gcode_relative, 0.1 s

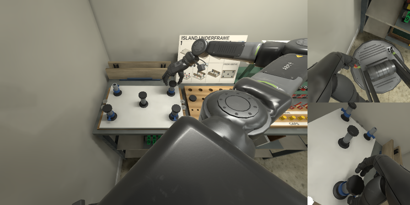R 296 -478 944, 0 0 -100, 70 71 0, 54, tips 15 12 124, 24 81 125, 6 81 125, -10 41 66, -21 39 59. L 100 145 789, -61 -35 -71, -75 -2 66, 96, tips 15 12 123, 21 -106 124, 4 -106 125, -13 -107 122, -28 -104 102. Base. Head -46 54. Camera 44 -55 1418, 40 -42 -81, -72 -69 1

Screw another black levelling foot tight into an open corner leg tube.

T1 G91 G1 X-0.1 Y0.5 Z0.1 A0.1 B-0.1 C11.6 S54.5
